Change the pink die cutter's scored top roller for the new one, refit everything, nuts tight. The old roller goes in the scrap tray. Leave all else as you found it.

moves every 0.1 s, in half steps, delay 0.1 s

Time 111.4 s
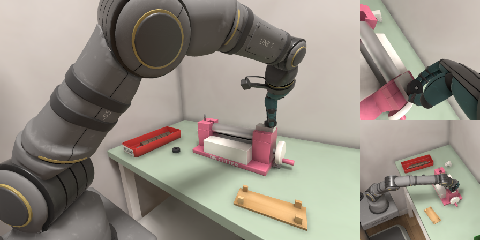C517 R567545368500600500546500589025t510520604i516558605m503557605e492491300

R500500500500514500500
R500500500500500500500
hold
hold
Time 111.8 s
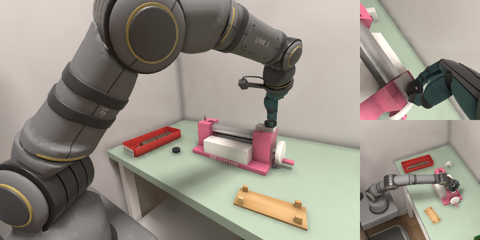C517 R567545368500600500548500588025t511520604i516558605m503557605e492491300

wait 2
Rt509530489i501481494m500489496
R500502500t504513497i500492498m500495499
Rt500499500i499500500m500501500
R500500500t500499500i499501500
Rt500499500i499502500m500502500
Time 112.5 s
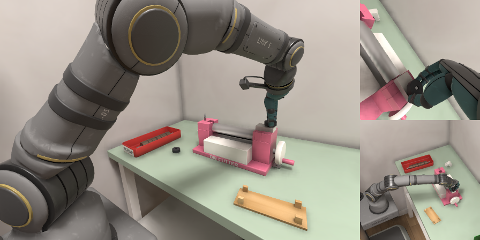C517 R567546368500600500547500588029t510518604i516560605m503559606e492491300

Rt501498500i500502500m500502500
R500498500t501496500i500504500m500504500
R501492502t502490500i500510500m500509500
R497476505500498500500t502487500i501514500m500513500
R492462513499496498500t501485500i501517500m500516500
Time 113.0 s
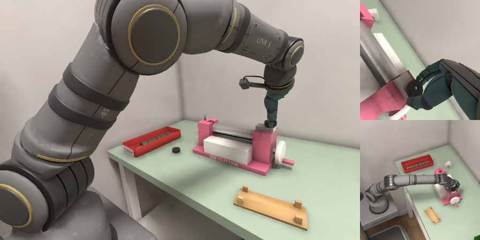C517 R566544368500600500547500588047t512510605i516570606m503568606e492490301

R475462540499488490500t501489500i501510500
R456474570500480481500i501504500
R436488599499470473500
R423496618501466470500
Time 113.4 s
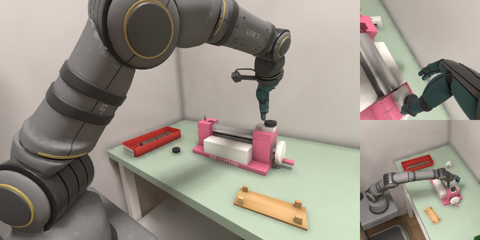C517 R561539377509600500538497592068t513499605i518580606m503579606e488488303

R416498627500464468500
R415498632502462468500
R415500630502462468500
R417502629503462470500
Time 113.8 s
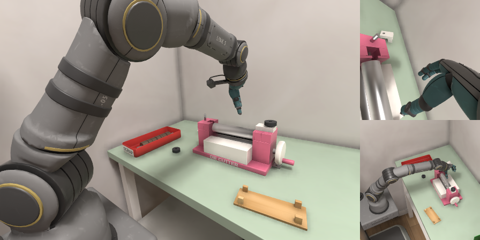C517 R547539399527596504516492598069t513498605i518580606m503579606e485486310

R417510629503464470500
R418522626503464470500
R420542621502464468500
R425562616502464468500
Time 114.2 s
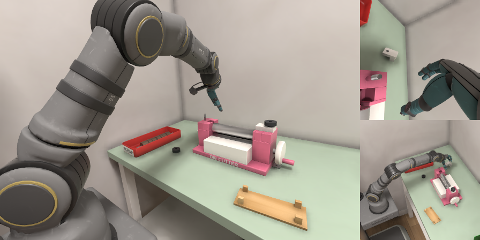C517 R534542421542590512494490599069t513498605i518580606m503579606e484488321

R430584606502466468500
R435598597500468468500
R441604587498472469500
R447600581496476470500
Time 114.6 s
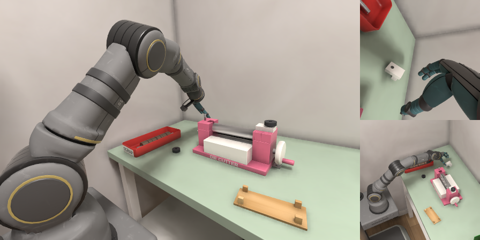C517 R523557439555581521473494596069t513498605i518580606m503579606e482494334

R464580563496484476500
R481560544496490482500
R497532522
R501514508
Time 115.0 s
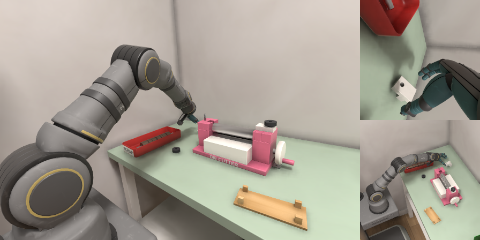C517 R519569448563574523465499594069t513498605i518580606m503579606e477501345

hold
hold
hold
R514512504498500501500t500503500i500499500m500498500
R525526506t500508500i500493500m500493500
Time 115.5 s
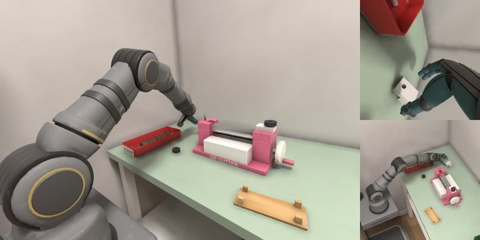C517 R519569448563574523465500594069t513498605i518580606m503579606e478501346

R530532507t500512500i500490500m500489500
R525524506t500511500i500490500m500488500
R514512504t500511500i500490500m500488500
Rt500510500i500490500m500487500
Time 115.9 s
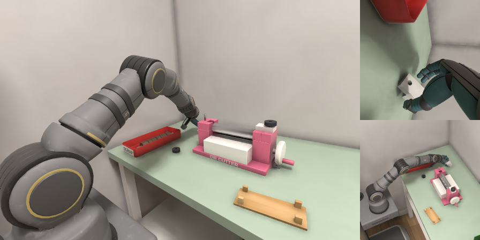C517 R523574449563575523465501594046t513510605i518570606m503568606e481506347

Rt500510500i500488500m500487500
R502496499t500510500i500490500m500493500
R501476497501500502500t500498500i500493500m500499499
R503448495501504504500t500503499i500497499m500496498
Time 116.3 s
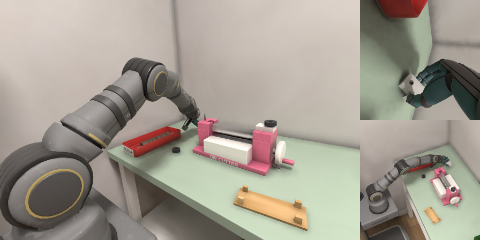C517 R524574450563574523465500594029t513517605i518558606m503558607e481506347

R501412485506512506500t500510498i500494498m501493498
R503384476511524509500t501518496i500491497m501493498
R504362467515532514500t501519495i499490497
R503352463515538518500t501520495i499490497m500492497
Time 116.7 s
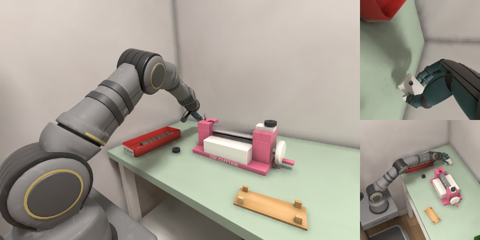C517 R524560447562576521473495596027t513517605i518556605m504556606e477497342

R504346461514542523500t501519495
R505346458513546527500t501518496
R507354445513550534500
R506368424511554540500e475460451
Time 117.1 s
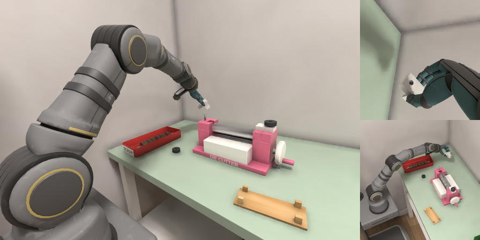C517 R524534440555582513499485599027t513517605i517557605m503556606e471488335

R511402395510556543500
R512440372509556546500
R513490363508556548500
R511532370506556549500
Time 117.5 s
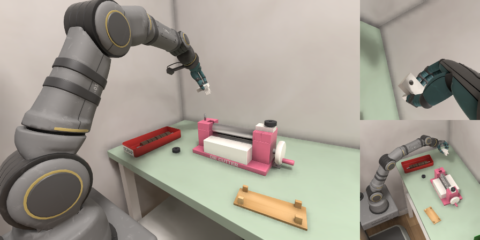C517 R525519422535593504534483592027t513517605i517557605m503556606e466480324

R511578399504552549500
R511606431503546546500
R509606463502532537500
R507588483499518528500
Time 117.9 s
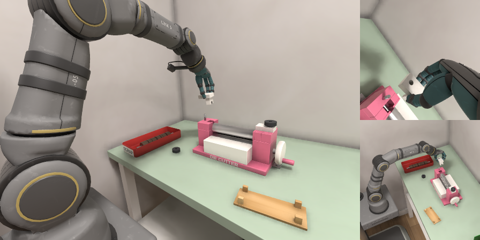C517 R526532406509600501563494577027t513517605i517557605m503556606e464478319

R504552494499508515500
R501526497
hold
hold
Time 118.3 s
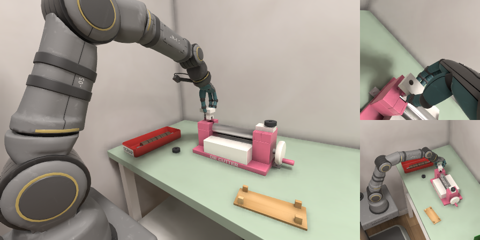C517 R526541405500600500568500574027t513517605i517557605m503556606e466479320

hold
R503500501
R503502503500494500500
R504506505499490498500
R503510503499490498500
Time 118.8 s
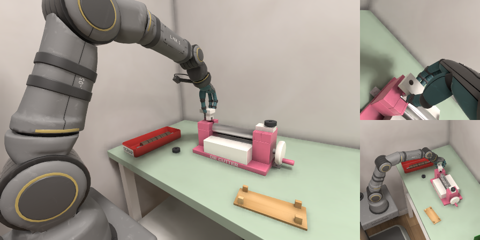C517 R526541405500600500566500575027t513517605i517557605m503556606e467479320

R503514501
R502516499
R502514499
R502514499
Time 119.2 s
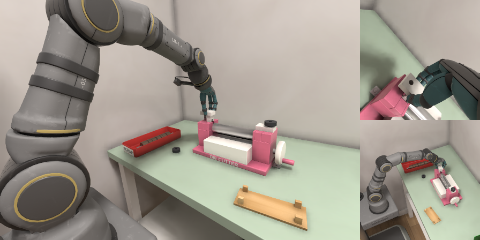C517 R526544405501600500564500577027t513517605i517557605m503556606e467480321

R500514500
R500514500
R500514500
R502514499
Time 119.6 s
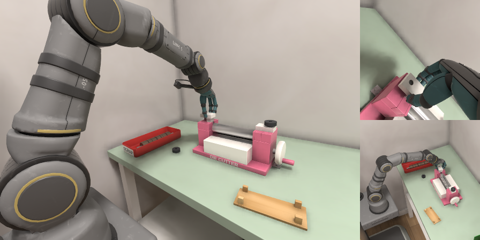C517 R526546405501600500564500577027t513517605i517557605m503556606e468480321

R502514499
R502514499
R500514500
R500512500
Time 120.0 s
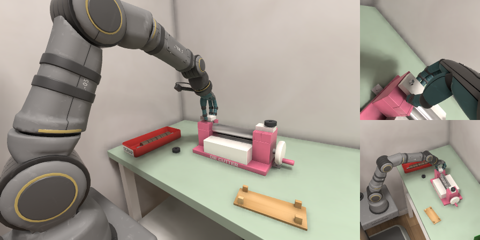C517 R526549405501600500564500577027t513517605i517557605m503556606e468480322

R500508500
hold
Rt500518495m500493498
hold
hold
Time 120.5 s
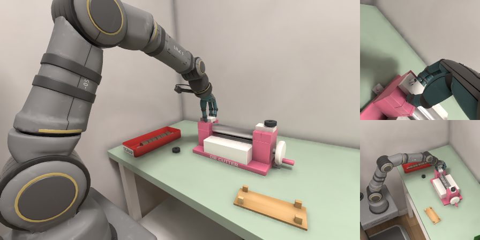C517 R526550405501600500564499577027t513517605i517557605m503556606e468481322

Rt500512498i500493499m500495499
Rt500503500i500498500m500499500
R502500499t500499500i500501500m500501500
Rt500499500i500502500m500502500
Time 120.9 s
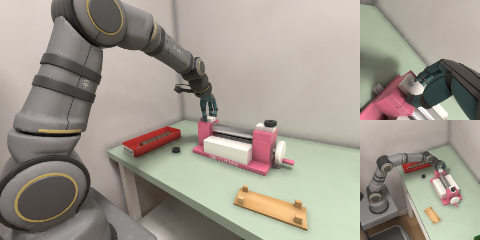C517 R526549405501600500564499577030t513515605i517558606m503557606e468480322

R502498499t500499500i500502500m500503500
R500492500t500498500i500503500m500503500
R493472498t500494500i500508500m500510500
R478450497t500490500i500512500m500513500
R441438492t500486500i500516500m500516500
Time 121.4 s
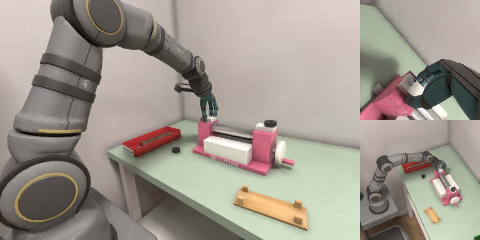C517 R526547405501600500564500577039t513511605i518563606m503564606e467480321

R404442490498504501500t500486499i500516499m501516499
R379468485494506502500t500491499
R375504485495508504500t500496500
R394556487495508504500i500502500m500502500
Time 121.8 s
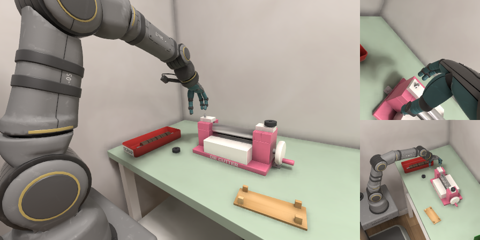C517 R510539403501600498565501576071t512497604i518580605m504581605e457476314

R418602489496508506500
R438634491497506503500
R449646492501504502500
R460628492504500499500
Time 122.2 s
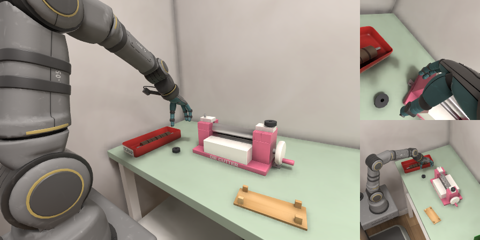C517 R496556402499600496569503573072t512497605i518582605m504582605e456476316

R471600495506496498500
R482560497506496498500
hold
hold
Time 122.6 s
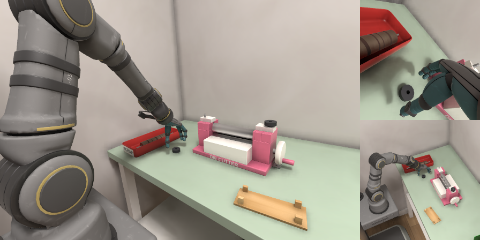C517 R491572401500600499568500574072t512497605i518582605m504582605e456477321

hold
hold
R504516499t500502500i500497500m500497500
R506530498t500507500i500491500m500492500
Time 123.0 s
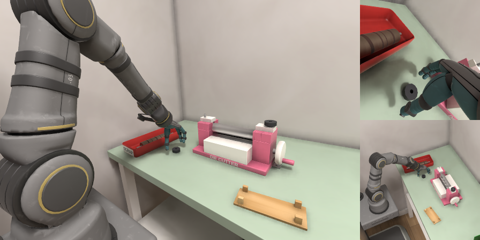C517 R490573401500600500568500574071t512497605i518581605m504582605e456477321

R505536496t500511500i500487500m500488500
R504530499t500510500i500488500m500488500
Rt500509500i500488500m500488500
R502508499t500509500i500488500m500488500
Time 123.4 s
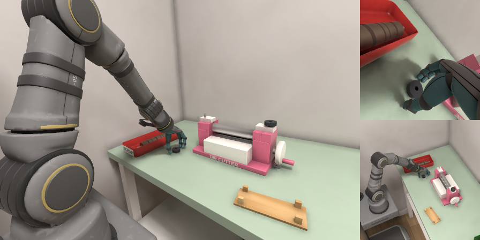C517 R491578401500600500567500574046t513509605i518566605m504568605e457479325

R502502499501500502500t500509500i500488500m500488500
R502496499t500509500i500495500m500489500
R504474501t500510500i500495500m500494500
R507446502500498500500t500502499i500498499m500500499
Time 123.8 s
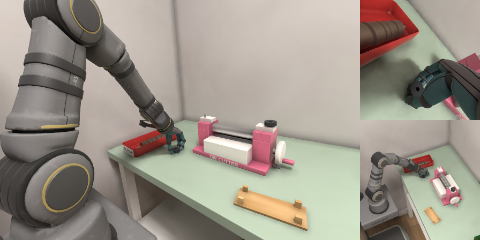C517 R491577401499600500567501574029t513516605i518558606m504557606e457479324

R516410503503496495500t500506498i500494498m500499498
R524380503504496492500t501510497i500492498m500496498
R531360504506496492500t501512497i500492498
R536350507506496494500t501513498i499491498m500495499
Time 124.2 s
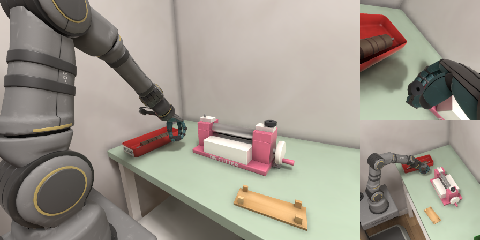C517 R495560401503600502566497575028t512516604i518556605m503557605e454475315

R546356510
R559368514504496499500
R587404520501496502500
R611440524499496504500
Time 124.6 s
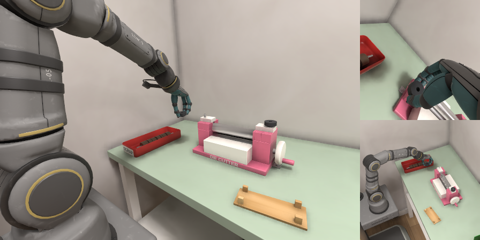C517 R504537404504600504565494576027t512516605i517556605m503556605e453475311

R614480525497494505500
R600508522496492506500
R566532514495488504500
R536546507495486504500
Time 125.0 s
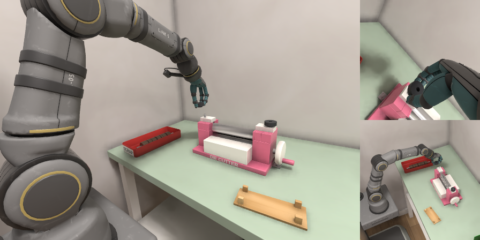C517 R521536407500600502561498579027t512516605i517556605m503556605e464478319

R515538501496490501500
hold
R502506499
hold
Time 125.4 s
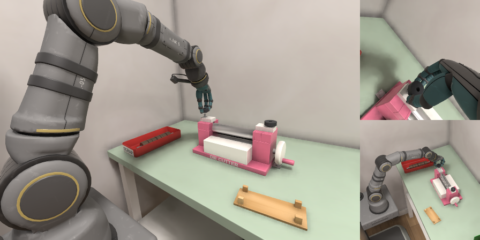C517 R522541407500600500558500582027t512516605i517556605m503556605e466480321

hold
R501502502
R501506504
R502510506
R504512505
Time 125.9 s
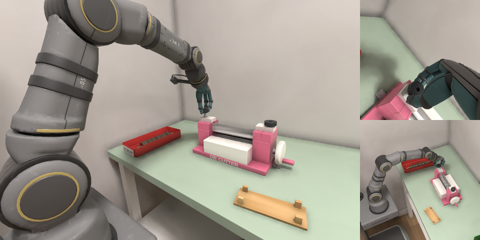C517 R522542408500600500558500582027t512516605i517556605m503556605e467480321

R503512503
R502514499
R500514500
hold
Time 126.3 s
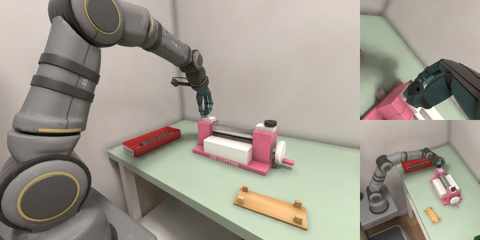C517 R522544408500600500558500582027t512516605i517556605m503556605e467480322

hold
hold
R505498465t500507499i500495499m500498499
R507496432t500501500i500499500m500499500
R497496415t500498500i500499500m500500499
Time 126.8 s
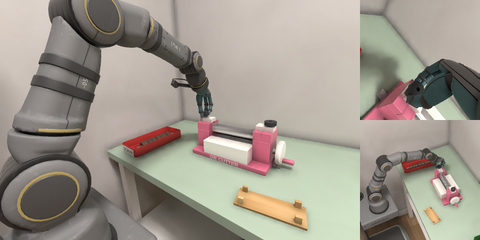C517 R523545407500600501558500582028t513519604i518560606m503559606e466479320

R475498420498500501500t500494500i499493498m500500499
R442500454t500495500i500489498m500503500
R427500491t500495500i501497499m500504501
R433500527t500494500i501508500m500509500
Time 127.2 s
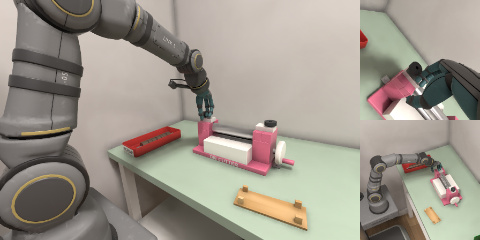C517 R518544396500600500558500582032t513514604i517558605m503559605e459476313

R449500551t500498500
R481500563m500505500
R512502561m500506501
R549502539m500505501
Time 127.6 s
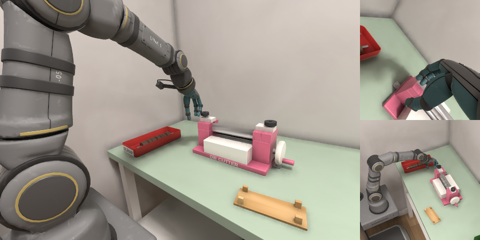C517 R510544403500600500558500582042t512511604i518566605m503564605e460477316

R568502507m500504500
R573500472m500504500
R565500442m499502500
R531500429m498495500
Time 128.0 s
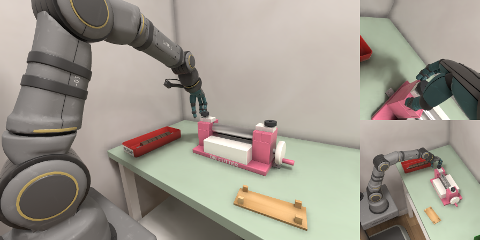C517 R520545405500600500557500582048t513511604i519570605m505574605e465478318

R492500431i498492500m499494500
R453500454i499486500
R429500488i501484500
R425500527i501489500
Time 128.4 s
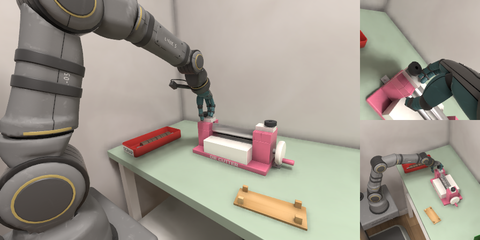C517 R519545395500600500558500581044t512511604i516568605m503567605e459476313

R446500552i501498500
R475502565i500503500
R511506564
R546504537i500503500m501504500
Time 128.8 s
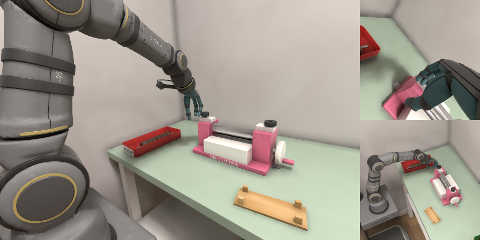C517 R510544403500600500558500582040t512512604i517564605m503565605e460477316

R568502507
R570500470
R565500442m499501500
R531500429m497494500
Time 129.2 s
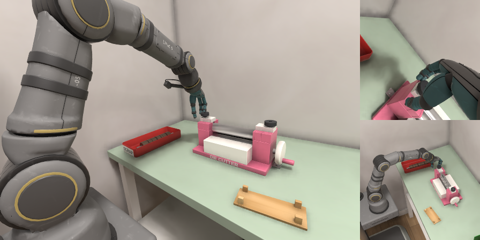C517 R519545406500600500557500582047t513512604i518570605m506574606e465478318

R493500429m498493500
R453500454i499486501m499497500
R429500488i501485501
R427500527i501490500
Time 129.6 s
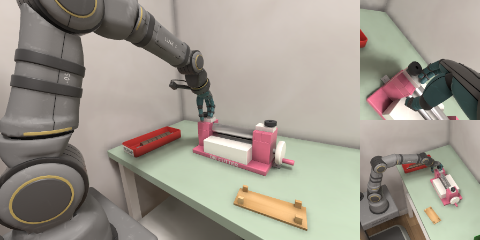C517 R519545395500600500558500581043t512511604i516568605m503567605e459476312

R446500552i501498500
R477502565i501503500
R511504564m501505501e544516536
R547504539i500503500m501506501
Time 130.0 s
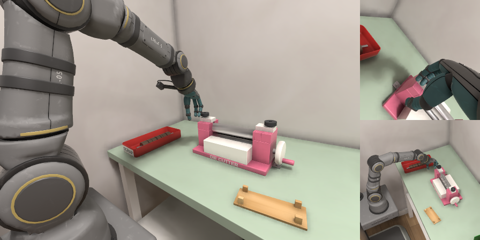C517 R510545403500600500558500582040t512512604i518564605m503563605e461477316

R567502511
R556498496m500504500
R540500489m499502500
Rm498497499
